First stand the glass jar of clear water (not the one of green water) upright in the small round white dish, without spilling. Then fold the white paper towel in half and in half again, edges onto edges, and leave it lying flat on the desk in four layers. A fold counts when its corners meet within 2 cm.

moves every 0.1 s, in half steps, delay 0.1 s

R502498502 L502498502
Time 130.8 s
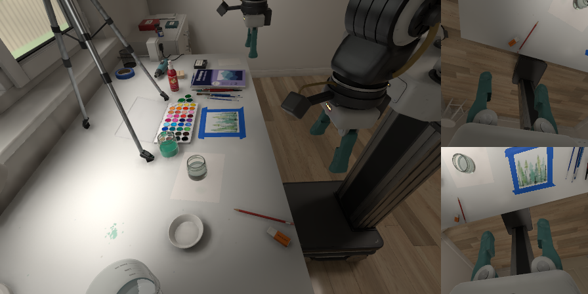C545 R519561415500600500497500600072e586471434 L541566317500600500497500600072e599467343

L496502506500500502500
L486510514500498504500
L470522526498496508500
L456532538498496514500
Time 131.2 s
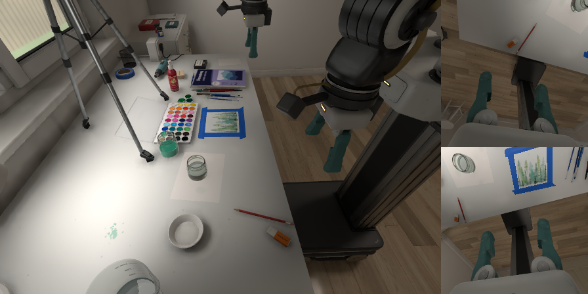C545 R519561415500600500497500600072e586471434 L538569319497600500495500600072e596468342

L444540550498496518500
L436546558498494520500
L430550559498492522500
L428550559498492522500
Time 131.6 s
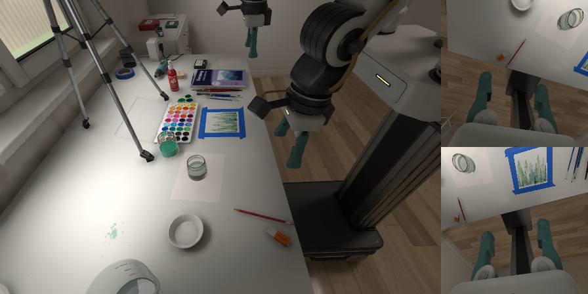C545 R519561415500600500497500600072e586471434 L524578329485599498491501600072e588472344

L428550561496494522500
L428550559496494522500
L430550559498494522500
L428550561498492524500
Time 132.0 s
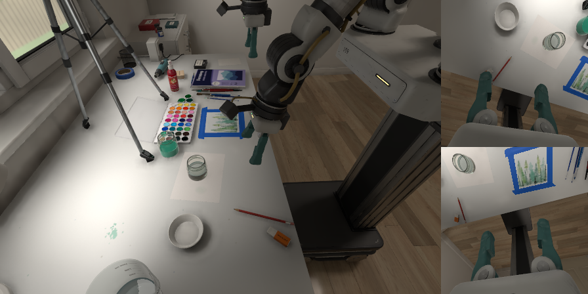C545 R519561415500600500497500600072e586471434 L509589341471596494486502599072e576481350

L428550561498492524500
L428550559498494522500
L428550559496494522500
L430548559496494522500
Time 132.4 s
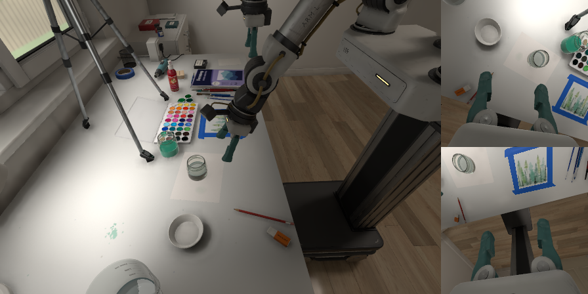C545 R519561415500600500497500600072e586471434 L493600353458590491481501598072e566493363

L430550559498494522500
L432554556498494522500
L442558550498494516500
L456562542498498510500
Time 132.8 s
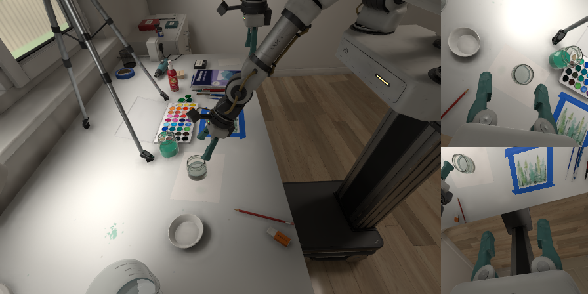C545 R519561416500600500497500600072e586471434 L479612364448584487476500597072e561511376

L470554528500500506500
L480540516
L490522510
L498508504
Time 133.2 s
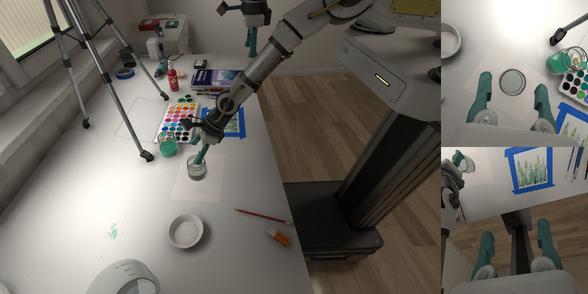C545 R519561416500600500497500600072e586471434 L474621369446583487476500597072e559524378

hold
hold
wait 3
L504496498
hold
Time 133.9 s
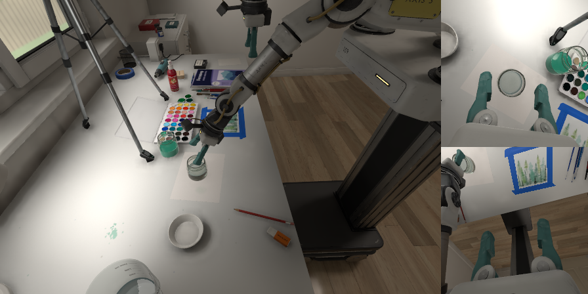C545 R519561416500600500497500600072e586471434 L474621369446583487476500597072e559524378

hold
L502500500
L500510502
L500524502
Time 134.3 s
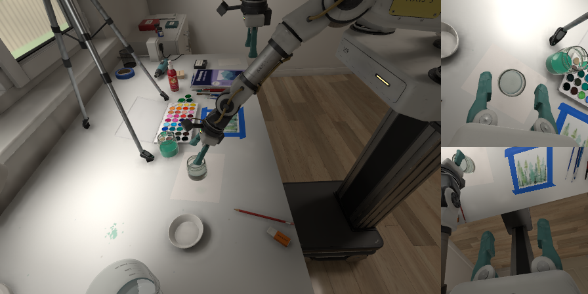C545 R519561416500600500497500600072e586471434 L474622369446583487476500597072e559525378

L500536502
L500544500
L502540500
L502530500
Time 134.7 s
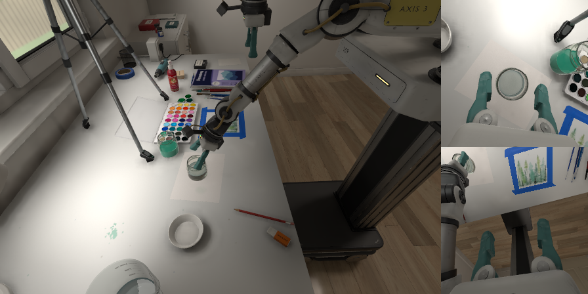C545 R519561416500600500497500600072e586471434 L474630369446583487476500597072e559533378

L502514502
hold
hold
hold
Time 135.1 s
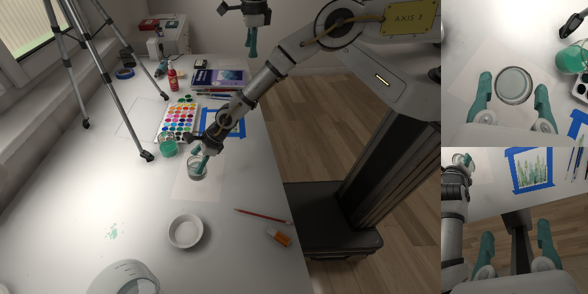C545 R519561416500600500497500600072e586471434 L474633369446583487476500597072e559536378

L502498500500500500476
hold
hold
hold
hold
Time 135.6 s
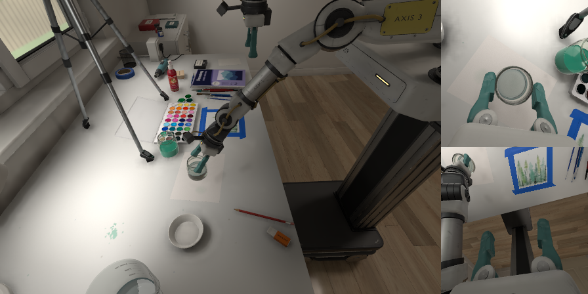C545 R519561416500600500497500600072e586471434 L474633369446583487476500597060e559536378

hold
hold
hold
hold
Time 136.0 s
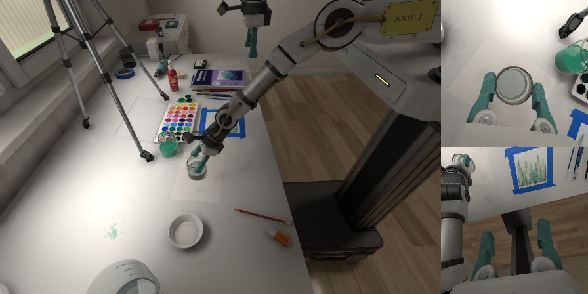C545 R519561416500600500497500600072e586471434 L474633369446583487476500597060e559536378

hold
L502492498
L502482498
L502466498
L502454496
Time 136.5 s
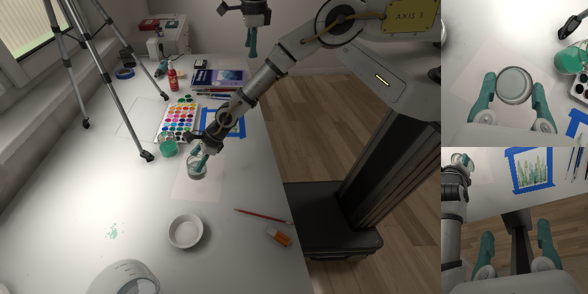C545 R519562416500600500497500600072e586471434 L474630369446583487476500597060e559532378

L500442484
L500442462
L498454436
L497476412
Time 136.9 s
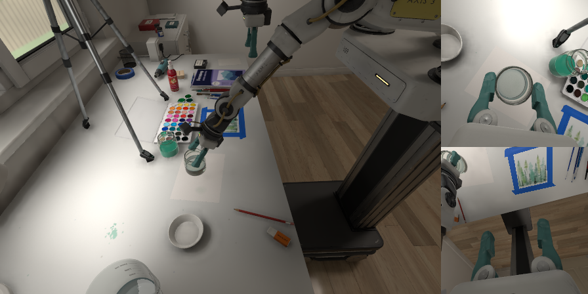C545 R519561416500600500497500600072e586471434 L474620362446583487476500597060e558521373

L495490400
L495494398
L497494398
L497494398
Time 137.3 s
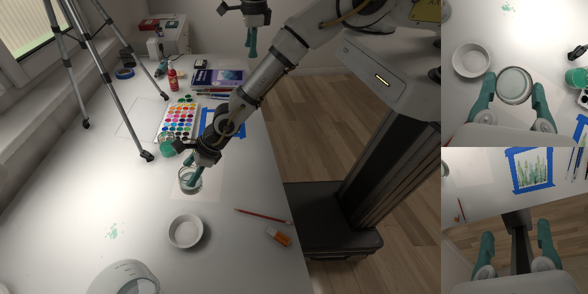C545 R519561415500600500497500600072e586471434 L472619341446583487476500597060e555520356

L497494402
L497496410
L499502424
L498512442
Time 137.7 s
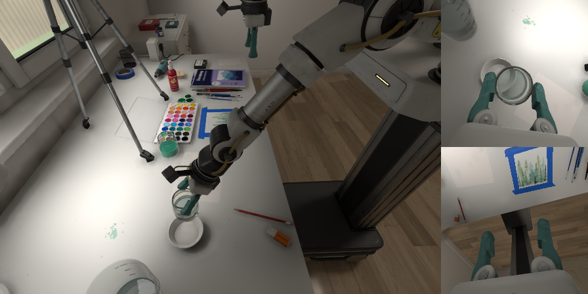C545 R519561415500600500497500600072e586471434 L471619322446583487476500597060e556523341

L500520464
L500520482
L502514492
hold
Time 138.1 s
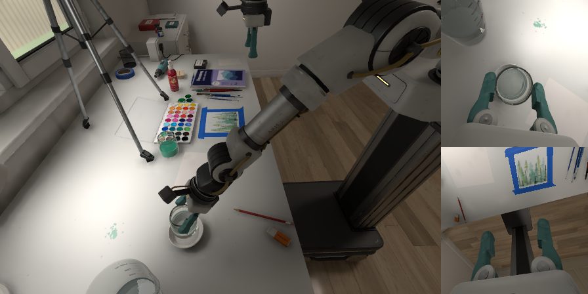C545 R519561415500600500497500600072e586471434 L471624316446583487476500597060e557529337

L504498502
hold
hold
hold
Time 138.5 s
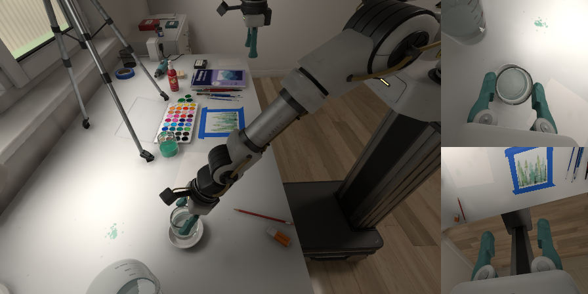C545 R519561415500600500497500600072e586471434 L471624316446583487476500597060e557529337

hold
R504498502 L502496504
hold
hold
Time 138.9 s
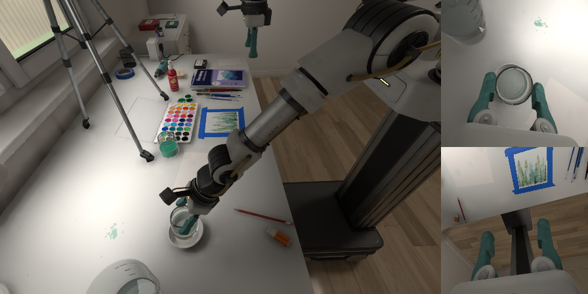C545 R519561415500600500497500600072e586471434 L471624317446583487476500597060e557529337

R504498502
hold
L502498502
L502506502
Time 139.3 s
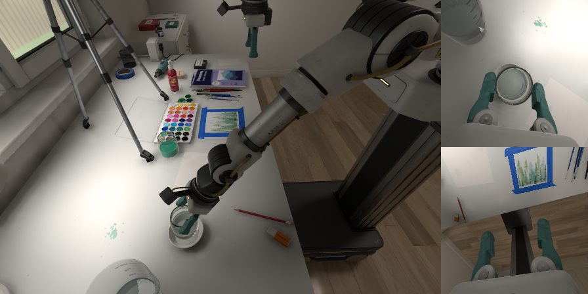C545 R520561415500600500497500600072e586471434 L471624317446583487476500597060e557529337

L502516500
R502498502 L502526500
L502530500
L502526500
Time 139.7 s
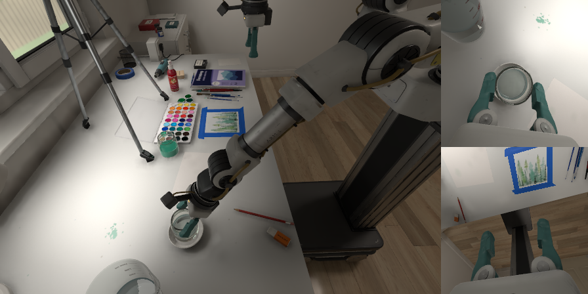C545 R519561415500600500497500600072e586471434 L471629316446583487476500597060e557535337

L502518502
L502506502
hold
hold
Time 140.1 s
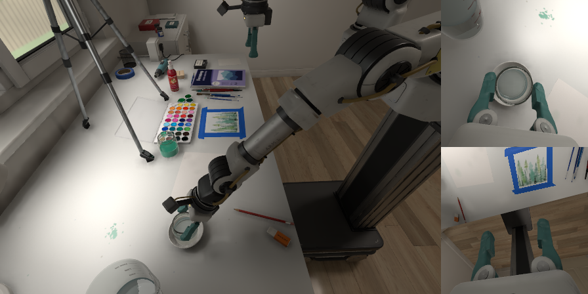C545 R520561415500600500497500600072e586471434 L471632316446583487476500597060e558538337

hold
L502498502500500500513
hold
hold
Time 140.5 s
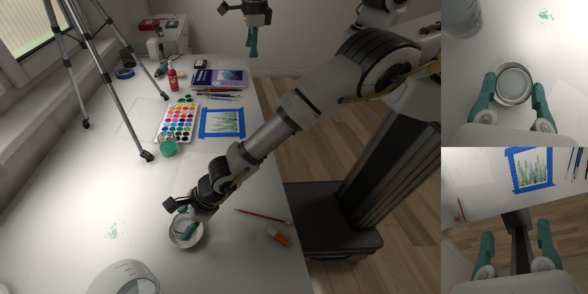C545 R520561416500600500497500600072e586471434 L471632316446583487476500597060e558538337

hold
L502498500
hold
hold
hold
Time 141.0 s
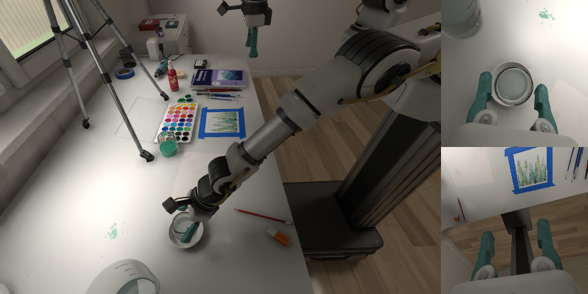C545 R520561415500600500497500600072e586471434 L471632316446583487476500597072e558539337

L504488502
L504472502
L504450508500498500500
L508432520500494498500
L516436544504486492500
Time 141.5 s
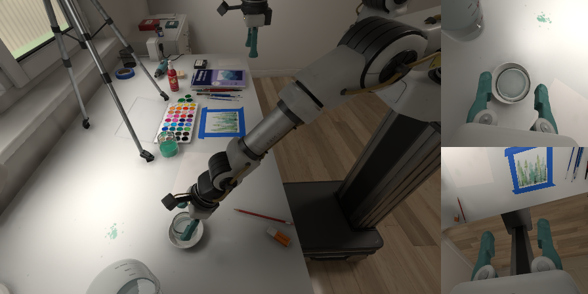C545 R519561415500600500497500600072e586471434 L471626317446583487475500597072e557528339

L527460572506474488500
L535484592508466484500
L535498602508464482500
L537516602508464482500
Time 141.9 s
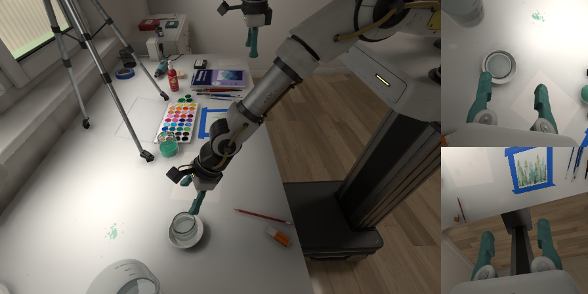C545 R520561416500600500497500600072e586471434 L476619332456588482458498591072e556519357

L535536598508466484500
L535548590508468486500
L531550580506472486500
L526542562504478488500
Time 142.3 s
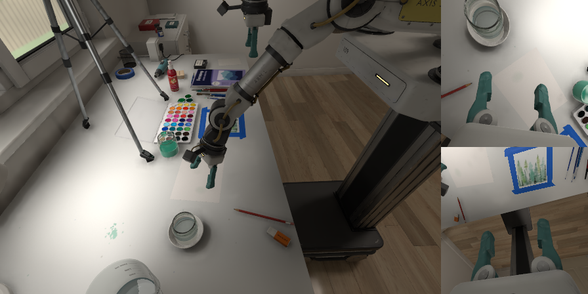C545 R520561416500600500497500600072e586471434 L483626352471593479438498578072e557527371

L518532546504484492500
L510518526
L506506510502498498500
L504500502
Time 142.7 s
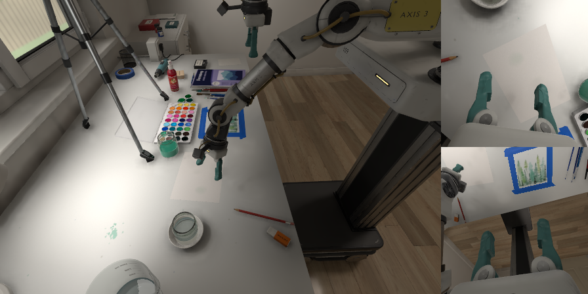C545 R519561416500600500497500600072e586471434 L485633360477595478430500572072e558533374

L502498500500500500500
L502498500
hold
hold
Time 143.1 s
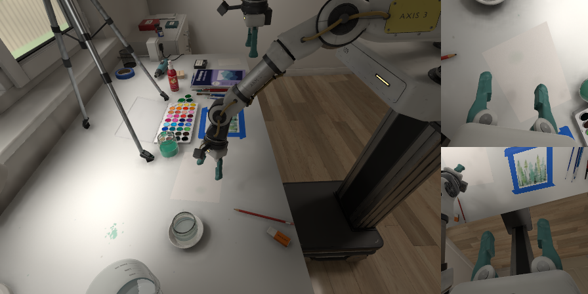C545 R520561416500600500497500600072e586471434 L486633360478595478430500572072e558533374

hold
R502498498 L502498496
hold
hold
hold
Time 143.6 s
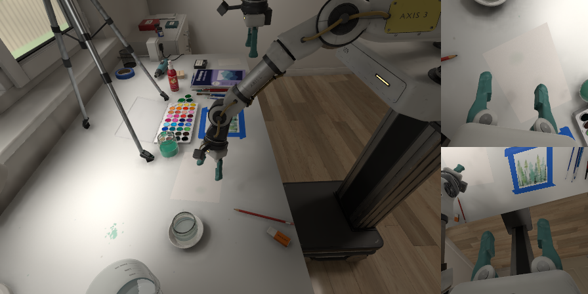C545 R519561415500600500497500600072e586471434 L486633360478595478430500572072e558533374

R504498500500500500464 L502510502500500500464
L504522502
R502498500 L504530502
L502534502
L502534502
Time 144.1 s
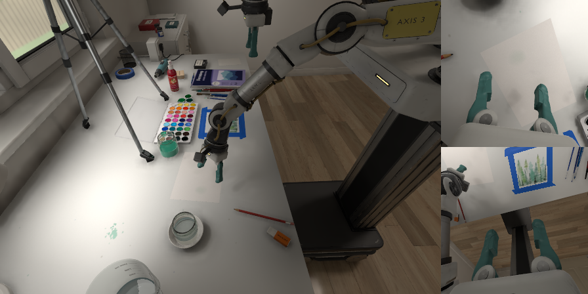C545 R520561415500600500497500600036e586471434 L486638360478595478430501572068e558540373

L502532502
L502524502
L502518500
L502514500
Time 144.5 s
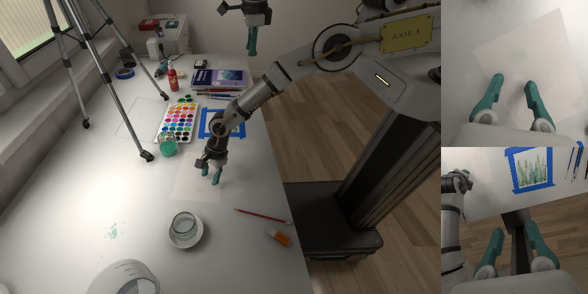C545 R520561415500600500497500600036e586471434 L486644361478595478430501572036e559547371

L504510500
L512506502502498502500
L522504504
L538504506500496498500
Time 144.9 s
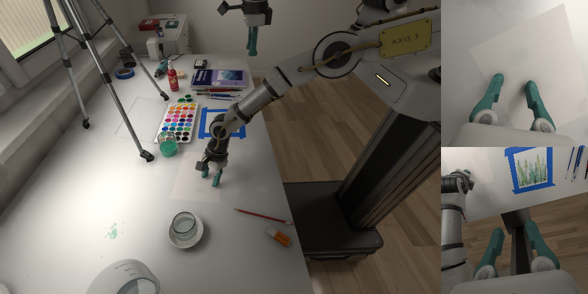C545 R520561415500600500497500600036e586471434 L486646361477595478430499571036e559546372

R500502500500498500500 L552504506500494498500
R498512500498492502500 L566504508500494500500
R494526500496482504500 L576504511500494500500
R488540500494474506500 L578504513500492498500
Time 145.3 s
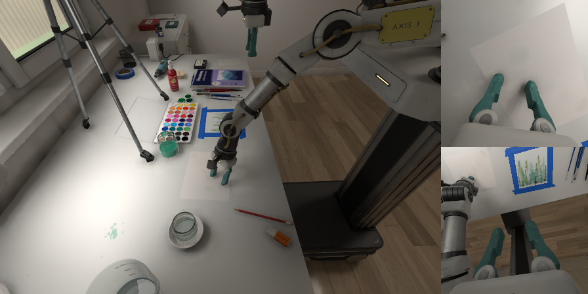C545 R519563416499600499493501600036e585472434 L496646363478595477427499569036e560536380

R484548500494468508500 L572504511500492498500
R482554500494466508500 L562504508500494498500
R484554498492464508500 L552504506500496498500
R482554500492464508500 L536504504502496500500
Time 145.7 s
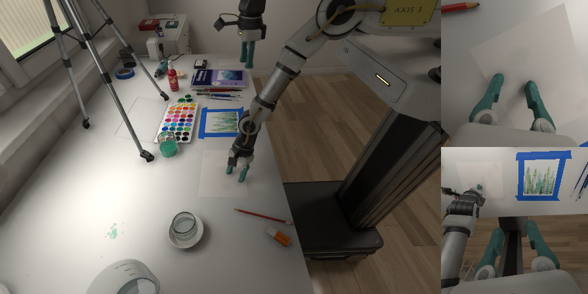C545 R515574416496600494471504595036e578476436 L509646365479595476425500566036e562530386

R482554500492464508500 L524502502
R482556500494464508500 L514488502500498498500
R484554500494464508500 L506474500502498498500
R484554500492464508500 L498466492508490496500
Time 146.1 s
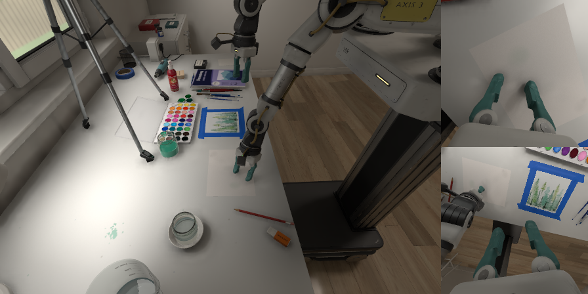C545 R511586415493599488447507584036e571483439 L513644366480595477423500564036e563527386

R484552498492466508500 L494468486516482494500
R484554496492466508500 L490476482522476492500
R484554494492464508500 L490484480526474490500
R486556494492464508500 L488488480526474490500
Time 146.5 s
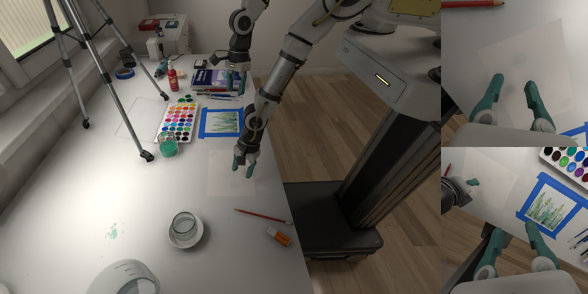C545 R507597415493598480427508568036e563492444 L511639363487598486416496553036e558521374

R488556490494464508500 L488490482526474490500
R490556484494466508500 L490490482524474490500
R492556476492466508500 L490490482524474490500
R494558470492464508500 L488490480526474490500
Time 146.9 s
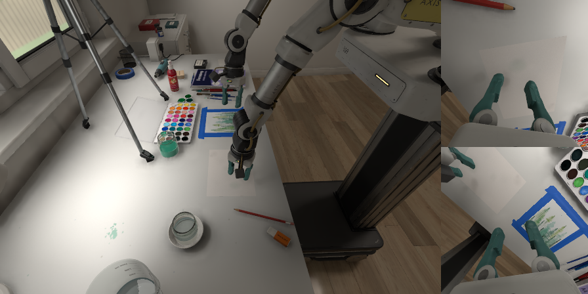C545 R504609412494596474412507547036e557504448 L509637359495600502407494536036e556520361

R496558464492464508500 L488490480526474492500
R498558454492466508500 L488488482526474492500
R500560448494466508500 L488488482524476492500
R502558446494468508500 L490490482524476490500
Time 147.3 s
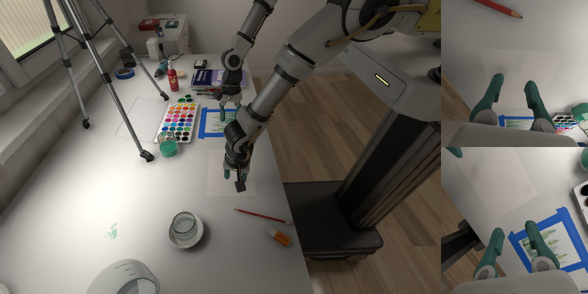C545 R503622404497594467403505523036e553518447 L506635355499598519402495517036e555523350

R502554448494470508500 L490490484522476490500
R502540460494476506500 L492492488518482494500
R502528474496484504500 L496494492512488496500
R502512488498492504500
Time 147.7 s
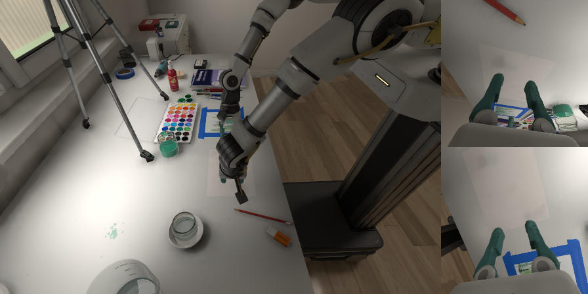C545 R503632395500593463400501503036e552530444 L504634352500594533400500502036e556526343

hold
hold
R502498500
hold
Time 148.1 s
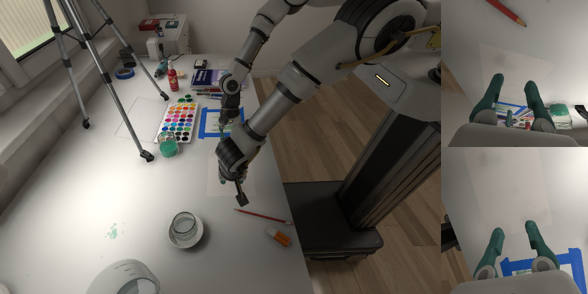C545 R503634393499593462400500500036e552531443 L503634352500594534400500500036e556526343

hold
L502498502
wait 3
R502510502 L502510502
R502524502 L500524502
R502538504 L500538502
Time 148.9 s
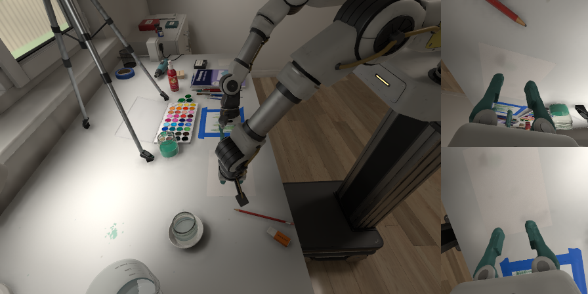C545 R503635394499593462400500501036e552533443 L503635352500594534400500500036e556529343

R500542504500498498500 L500544502
R500538504 L502538502
R502530502500500500500 L502530502
R504520502 L502520500
